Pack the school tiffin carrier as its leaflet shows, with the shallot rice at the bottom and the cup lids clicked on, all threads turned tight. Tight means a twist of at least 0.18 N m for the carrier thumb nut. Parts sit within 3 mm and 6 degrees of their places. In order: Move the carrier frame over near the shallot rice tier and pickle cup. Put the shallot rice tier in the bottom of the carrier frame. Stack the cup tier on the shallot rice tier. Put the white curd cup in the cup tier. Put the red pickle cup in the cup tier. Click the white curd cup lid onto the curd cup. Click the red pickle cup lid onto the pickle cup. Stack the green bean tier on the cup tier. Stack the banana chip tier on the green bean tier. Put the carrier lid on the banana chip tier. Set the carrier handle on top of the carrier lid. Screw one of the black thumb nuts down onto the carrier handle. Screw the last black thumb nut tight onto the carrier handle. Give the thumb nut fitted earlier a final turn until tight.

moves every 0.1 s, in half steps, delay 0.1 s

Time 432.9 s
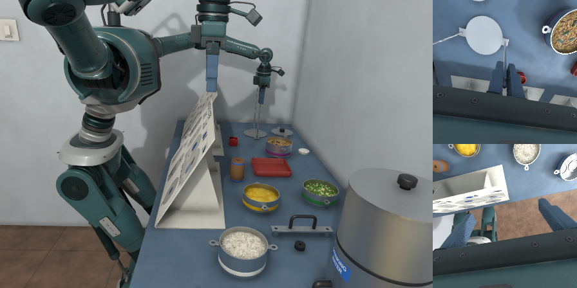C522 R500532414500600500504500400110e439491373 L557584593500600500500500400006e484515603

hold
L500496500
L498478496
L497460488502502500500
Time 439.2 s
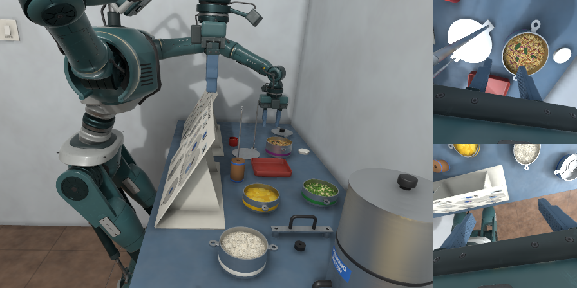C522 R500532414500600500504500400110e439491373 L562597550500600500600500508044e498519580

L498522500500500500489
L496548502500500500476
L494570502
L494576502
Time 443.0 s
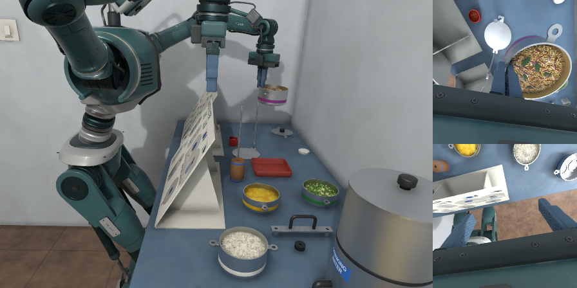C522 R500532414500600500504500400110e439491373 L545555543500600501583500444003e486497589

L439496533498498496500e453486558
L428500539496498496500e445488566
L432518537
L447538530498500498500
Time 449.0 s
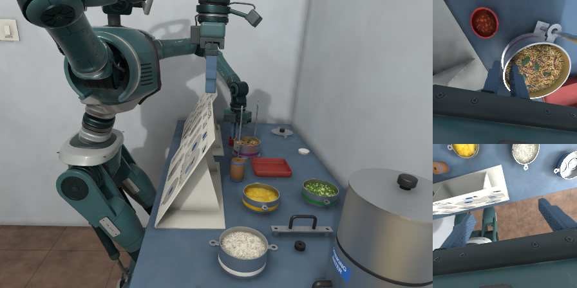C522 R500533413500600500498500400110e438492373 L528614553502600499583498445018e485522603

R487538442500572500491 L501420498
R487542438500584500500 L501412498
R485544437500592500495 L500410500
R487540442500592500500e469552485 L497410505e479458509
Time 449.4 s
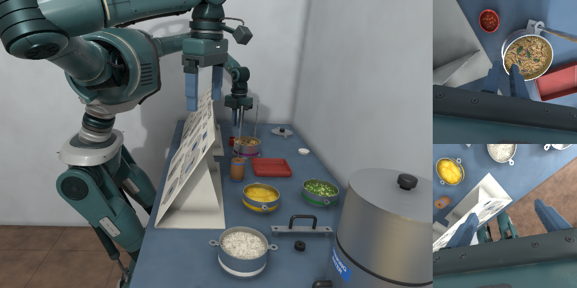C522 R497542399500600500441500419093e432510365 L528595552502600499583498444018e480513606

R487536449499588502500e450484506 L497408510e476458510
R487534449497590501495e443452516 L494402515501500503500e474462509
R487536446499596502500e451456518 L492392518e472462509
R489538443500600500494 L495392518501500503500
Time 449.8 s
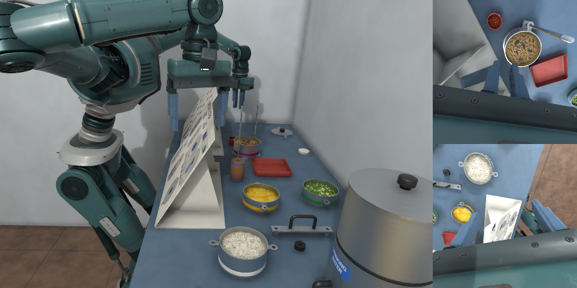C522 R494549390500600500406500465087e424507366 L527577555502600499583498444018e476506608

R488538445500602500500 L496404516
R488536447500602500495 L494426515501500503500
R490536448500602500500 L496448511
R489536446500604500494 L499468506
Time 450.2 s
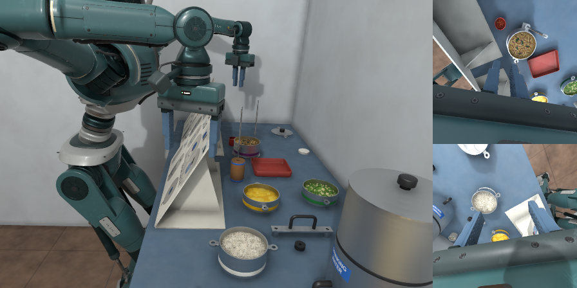C522 R492558378500600501408499540076e417500369 L525557558501600500583499444018e471500610

R488536447500602500500
R488536447500602500495
R489538446499602502500 L500500500
R489538446499602502494
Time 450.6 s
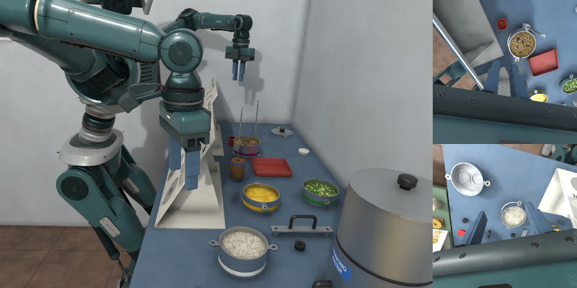C522 R489566366500600501462499593065e416495372 L525552559500600500583500444018e470499610

R489538446500602500500
R488538445498602499495
R487542442500602500500
R489546439500602500495
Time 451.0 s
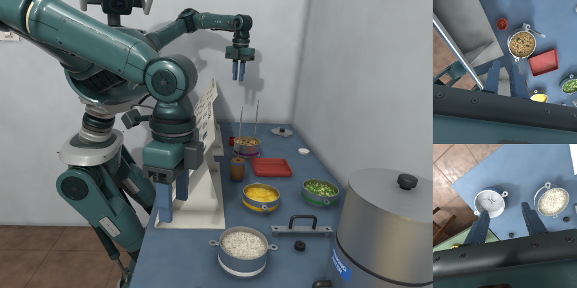C522 R486575354500600500537500593054e418493373 L525552559500600500583500444018e470499610

R488548436500600500500
R488550440500592500496
R488548447500580500500
R491544458500564500500
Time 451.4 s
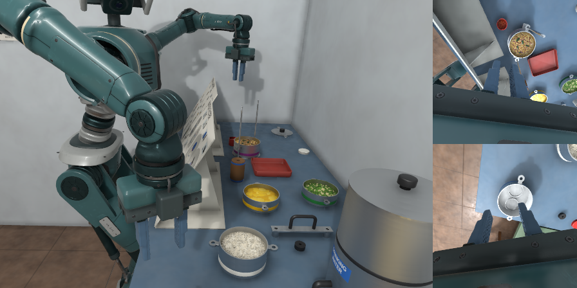C522 R483586339500600501593500536045e425496370 L525552559500600500583500444018e470499610

R493538471500544500500
R497526485500526500500
R498512495499512502500
hold
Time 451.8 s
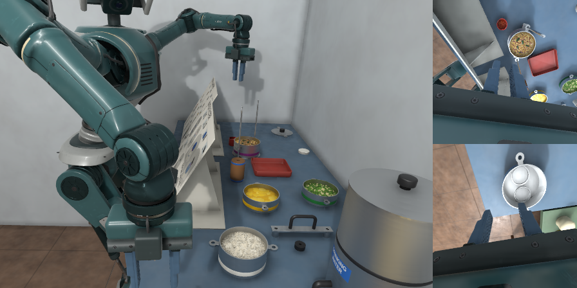C522 R482593334500600501600500508045e427499369 L525552559500600500583500444018e470499610

hold
hold
R500504500e494508499 L500504500
R500516500e494520499 L500516500e499512497
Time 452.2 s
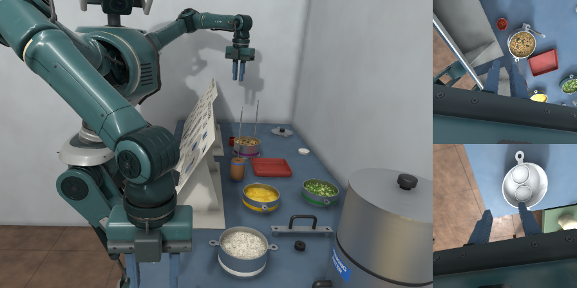C522 R482594334500600500600500507045e427500368 L525552559500600500583500444018e470499610

R500528500e497530501 L500528500e499524497
R500528500e499528502 L501528498e501528498
R500516500e497516501 L500518500e500518500
hold
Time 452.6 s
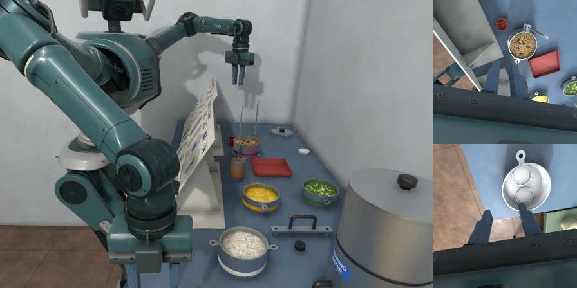C522 R482598334500600500600500507045e427505368 L525557559500600500583500444018e470503609

hold
hold
hold
R500516500500500500492 L500500500
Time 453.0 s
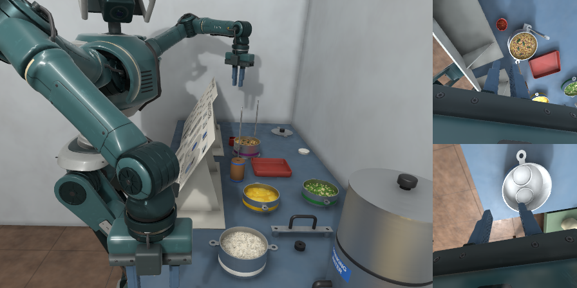C522 R482599334500600500600500507045e427505368 L525558559500600500583500444018e470504609

R497534501500500500480
R496552500
R498560499499498497488
R498562499
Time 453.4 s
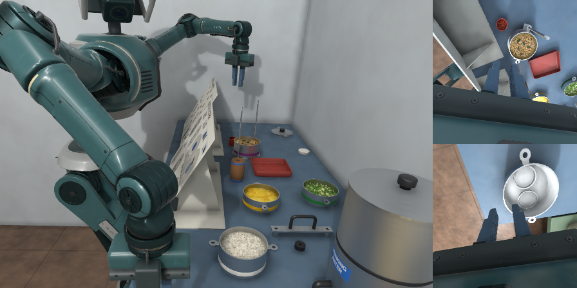C522 R481607334500600500600500508021e428508367 L525558559500600500583500444018e470504609

R497556501
R498544499
R500532500
R500516500
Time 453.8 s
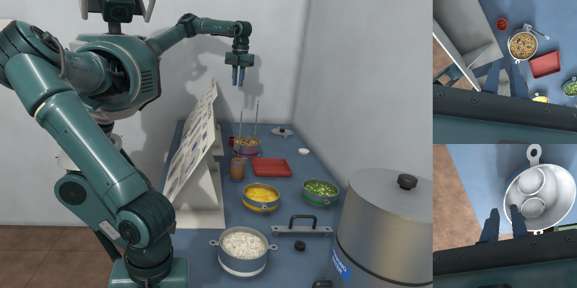C522 R481618334501600500600499509020e431515365 L525558559500600500583500444018e470504609

R500504500
hold
hold
R500500500500500500480
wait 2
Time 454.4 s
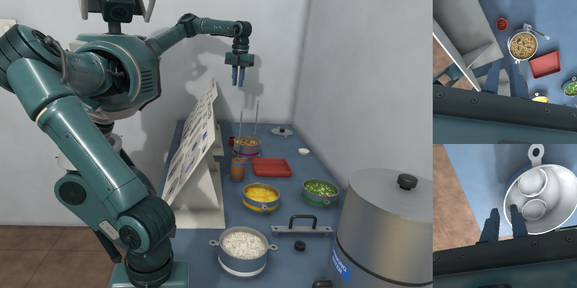C522 R481620334501600500600499508011e431516365 L525558559500600500583500444018e470504609

hold
hold
hold
R502488501 L500492500
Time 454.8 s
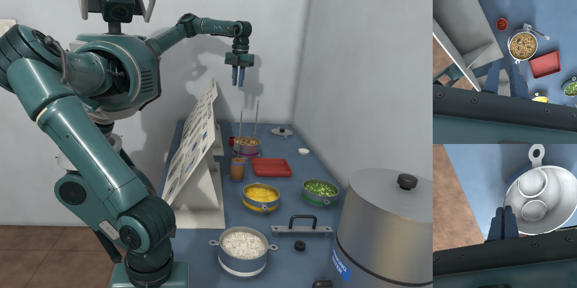C522 R481620334501600500600499508002e431516365 L525558559500600500583500444018e470504609

R505466503500498500500 L500480500
R523446516500494500500 L500472500
R547438536500486500500 L499472502
R566436549500478500500 L500480500
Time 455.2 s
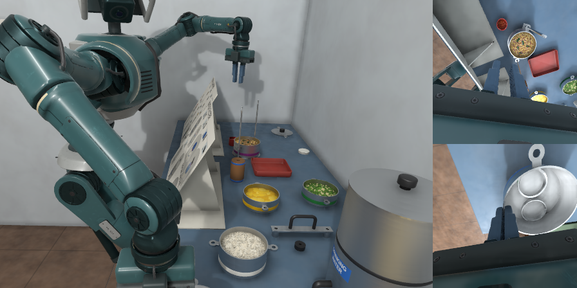C522 R486610338500600500599500514002e431512366 L525553559500600500583500444018e469502609

R577432555500472500500 L502492501
R583430561500468500500
R583430561500464500500e519534490
R570440551501468498500
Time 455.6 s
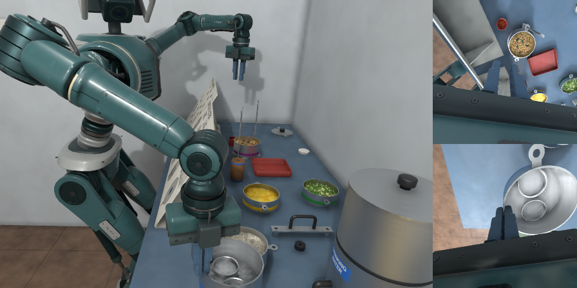C522 R501597349499600499594501533002e433512366 L525552559500600500583500444018e469502609

R549458535501476498500
R535470524501484498500e514546492
R531474522501486498500e518552492
R531474522501486498500e523534497
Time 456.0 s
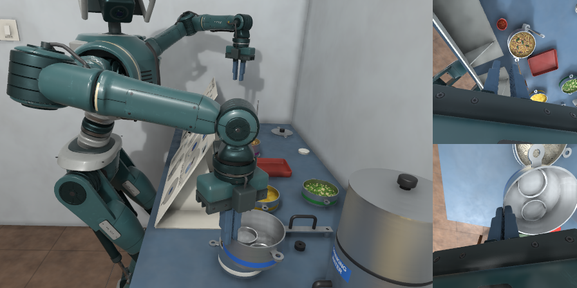C522 R512588356500600500588500548002e437521364 L525552559500600500583500444018e469502609

R531474522500484500500e531484506
R547460531500478500500e548430520
R566446546501470498500
R577438559501464498500
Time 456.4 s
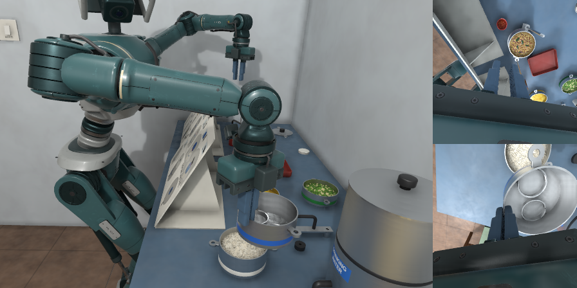C522 R522579363499600500578501563002e448514367 L525552559500600500583500444018e469501609

R582434562501462498500
R584430563501464498500
R583432561501466498500
R577436555501470498500
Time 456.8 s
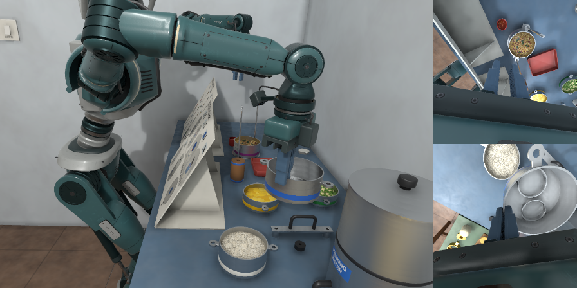C522 R540564376499600500558500582002e466502379 L525552559500600500583500444018e469502609

R565446548500476500500e560490548
R552456538500482500500
R540466527501488498500
R526478519501494498500
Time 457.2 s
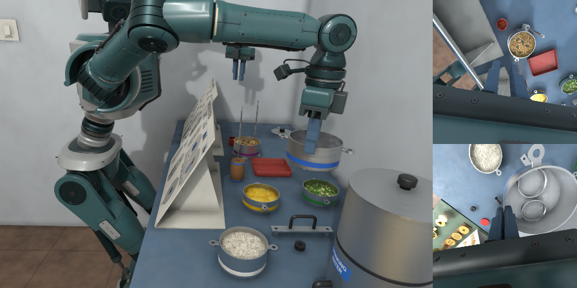C522 R551555384499600500546500589002e476500387 L525552559500600500583500444018e469502609

R509490508
hold
hold
R500500500
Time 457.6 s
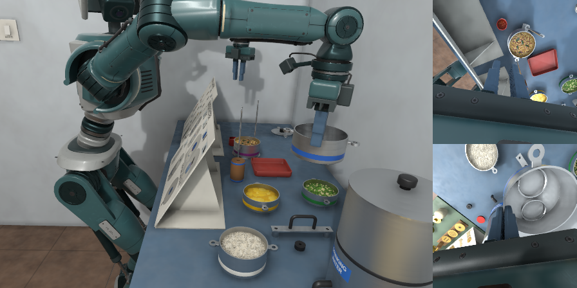C522 R553553386499600500545500589002e479499390 L525552559500600500583500444018e469502609

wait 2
B499499504
B497497511
B495496519
B494494526
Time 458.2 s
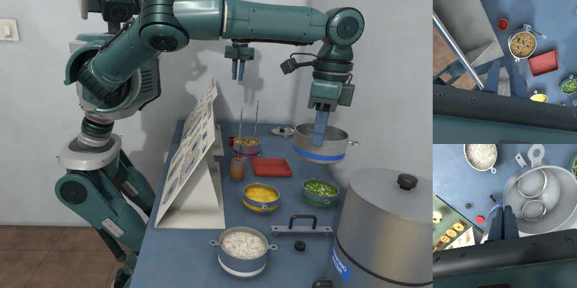C522 R554553387499600500544500590002e480500391 L524552560500600500584500445018e467502609

B492492533
B490490540
B489489546
B488487552
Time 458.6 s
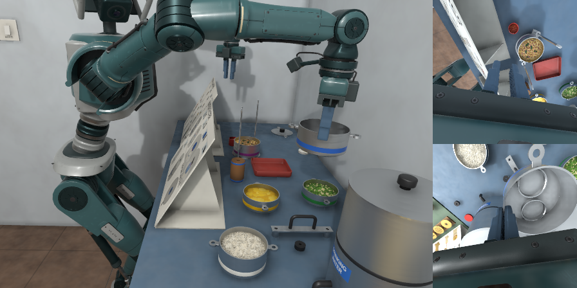C522 R562553399499600500533500594002e489500395 L512552568500600500589500455018e448502610

B486486558
B485485563
B484483568
B483482572
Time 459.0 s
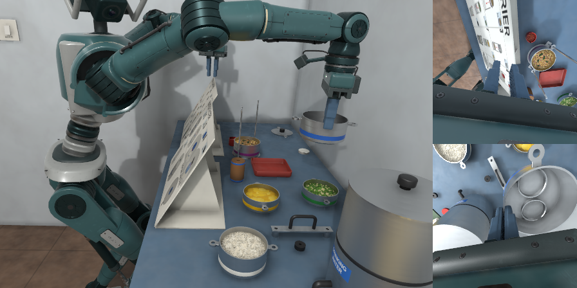C522 R571553421499600500516500599002e501500404 L492552577500600500596500472018e420502607

B482481576
B482481579
B482480581
B481479582
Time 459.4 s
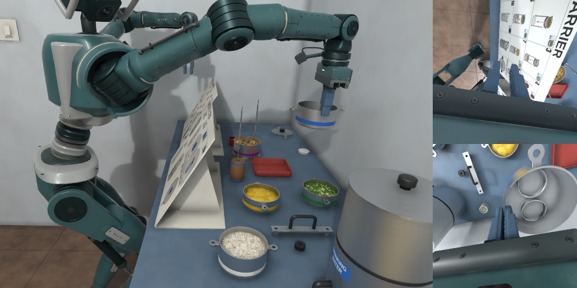C522 R578553450499600500492500600002e513500418 L464552584500600500600500495018e387502596

B480479584
B480479585
B481479583
L500500500 B481479583
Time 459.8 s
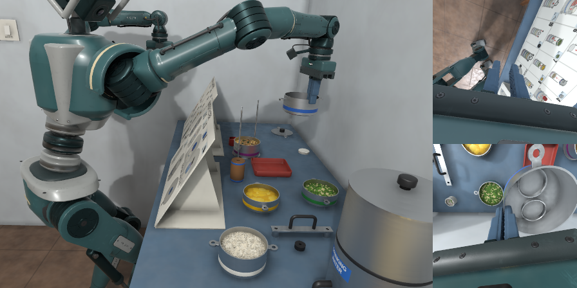C522 R577553482500600500468500595002e522500435 L433552584500600500598500520018e355502575

B482480581
B482481579
B482481576
B483482572
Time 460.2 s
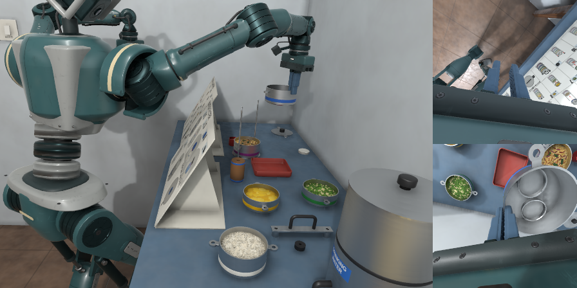C522 R568553513500600499446500584002e527500453 L404552576500600500590500543018e331502549

B484483569
B485484564
B486486559
B487487554
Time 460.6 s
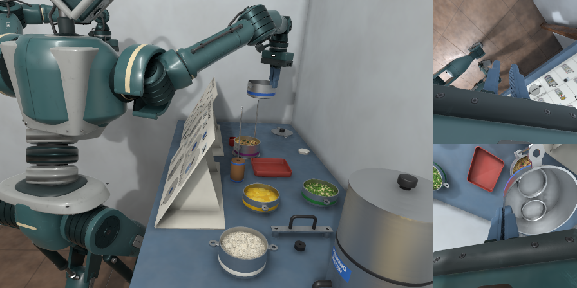C522 R556553535500600499430500571002e527500468 L382552564500600500579500561018e316502524

B489489547
B490490541
B492492534
B493493527
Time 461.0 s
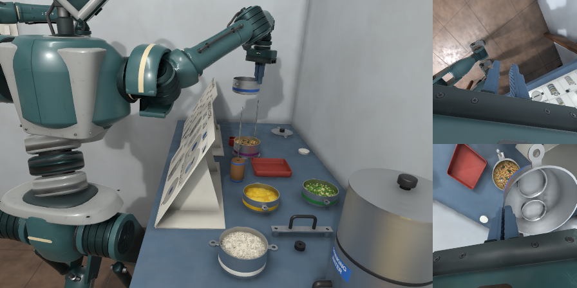C522 R546553548500600499421500562002e526500476 L370552555500600500571500570018e310502510

B495495520
B497497513
B499499506
hold
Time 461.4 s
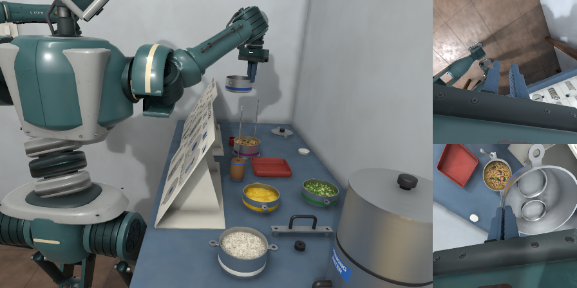C522 R540553554500600499418500557002e525500481 L364552549500600500566500575018e308502501

hold
hold
hold
R483506493
R470514488
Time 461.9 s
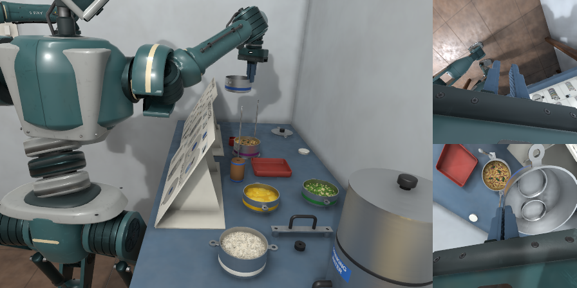C522 R540553554500600499417500556002e525500481 L364552549500600500566500575018e308502501

R471518486
R478520489502500501500
R487514495
hold
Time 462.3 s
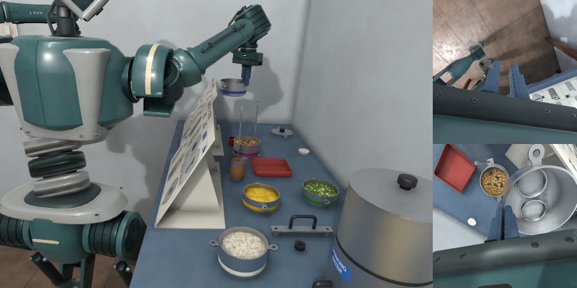C522 R534557552500600500417500556002e527499477 L364552549500600500566500575018e308502501

hold
hold
R518498488
R537498472500498500500
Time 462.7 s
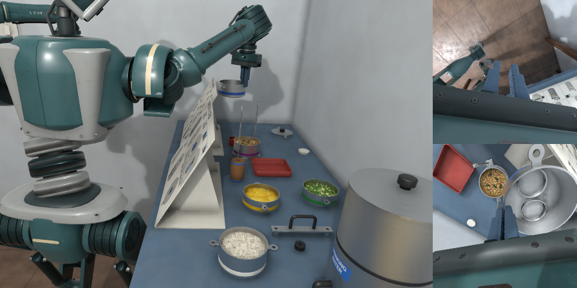C522 R534558552500600500417500556002e527499477 L364552549500600500566500575018e308502501

R556498458
R567500451
R567514451
R558530457500498500500
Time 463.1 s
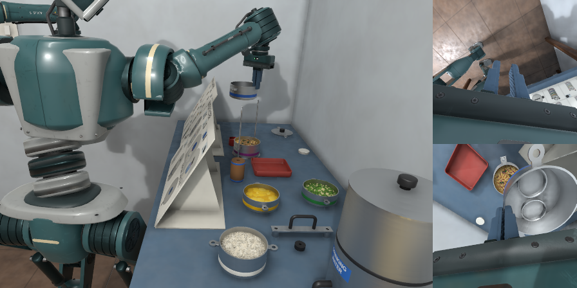C522 R546558542500600500417500556002e532500470 L364552549500600500566500575018e308502501

R535544473
R513552490
R501544498e508518501
R500532500e507516503
